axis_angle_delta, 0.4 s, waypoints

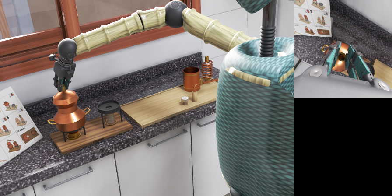R 956 173 1222, 53 -3 -85, -7 -100 0, 23. Base. Camera -417 1027 1896, 62 -64 -45, -74 -66 -9

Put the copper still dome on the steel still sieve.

position: 0.0 -0.2 0.2; rotation: 0.06 0.12 -0.99 0.5; gripper: 1.4
base: 0.0 0.0 0.0
